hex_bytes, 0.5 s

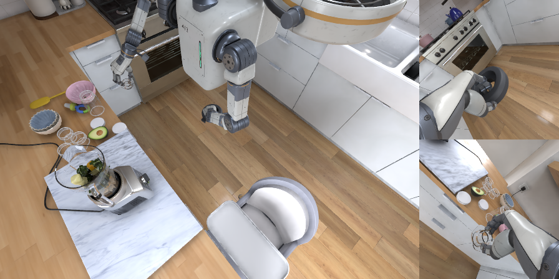R -413 764 795, -11 99 9, -70 -1 -71, 29, tips 14 23 124, 23 68 125, 7 66 125, -10 43 55, -22 42 51. L 39 1045 776, 8 99 11, 15 9 -98, 18, tips 15 -30 124, 23 -64 124, 6 -62 124, -10 -43 56, -22 -42 51. Camera 1825, 1 86 51, 100 -1 0

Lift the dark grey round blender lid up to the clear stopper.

800800800800800800DA580080080080080080080080080080080080080080080036AB2165A85477F55EF79800800800800800800800800800800800800800800800
